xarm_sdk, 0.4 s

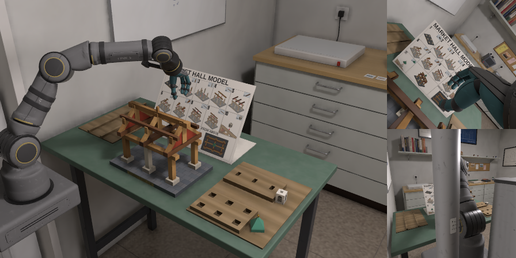R 554 -212 266, 0 2 -100, 100 7 0, 37, tips 13 14 105, 18 64 106, 4 64 106. Base. Camera -396 -1023 803, 69 54 -48, 62 -79 0
arm.set_servo_cartesian([554.4, -211.8, 265.5, -180.0, -1.1, 94.1])
arm.set_gripper_position(393)
arm.move_thumb(12.5, 14.3, 104.6)
arm.move_index(18.1, 64.2, 105.7)
arm.move_middle(3.6, 64.1, 105.6)
base.move(0.0, 0.0, 0.0)

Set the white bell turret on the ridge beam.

arm.set_servo_cartesian([591.6, -208.7, 252.0, -180.2, -0.8, 94.8])
arm.set_gripper_position(389)
arm.move_thumb(12.9, 14.2, 104.5)
arm.move_middle(3.6, 64.4, 105.6)
base.move(-0.2, 0.0, 0.0)
